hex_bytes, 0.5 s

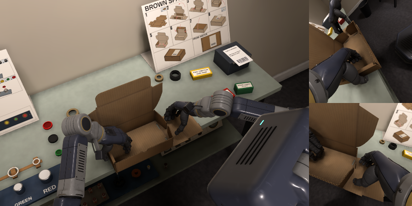R 49 921 682, -42 88 -22, -46 0 89, 58, tips 15 11 125, 21 83 125, 4 83 125, -12 83 122, -28 85 110. L -154 937 569, -8 100 -4, -86 -9 -49, 63, tips 15 -8 124, 21 -85 126, 4 -86 125, -12 -86 122, -28 -88 109. Base. Camera 1758, -2 76 65, 100 2 0

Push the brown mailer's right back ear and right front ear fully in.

90480C86C80080080038880178B7FE80386E7FE8008728018008718008008667E6800800800800800800535800800800800800800800800800800800800800800800800800800
